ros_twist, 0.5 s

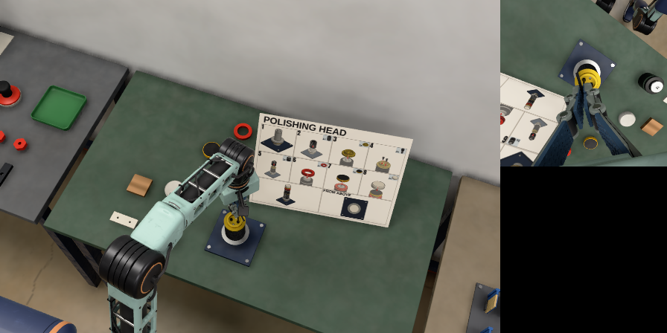R 459 -132 221, 0 0 -100, -62 78 -1, 3. Base. Camera -153 -289 1614, 47 10 -88, 20 -98 0

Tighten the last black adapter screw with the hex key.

twist: {linear: {x: 0.000, y: 0.009, z: 0.000}, angular: {x: 0.00, y: 0.00, z: -1.66}}
gripper: {position: 0.000}
cmd_vel: {linear: {x: 0.000, y: 0.000}, angular: {z: 0.000}}
